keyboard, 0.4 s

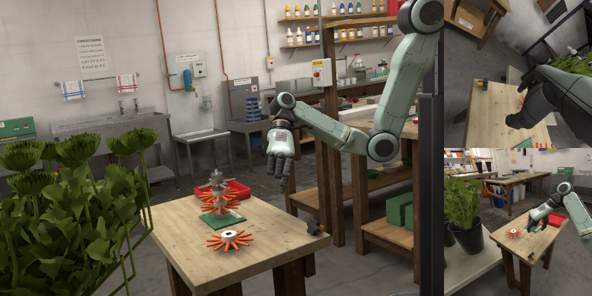R 143 362 1072, -18 98 -2, -15 -5 -99, 44, tips 20 12 149, 20 99 150, 8 52 89, -14 48 80. Camera 508, -3 21 98, 99 12 0

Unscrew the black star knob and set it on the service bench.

> d38 f34 s35 i1 q15 j3
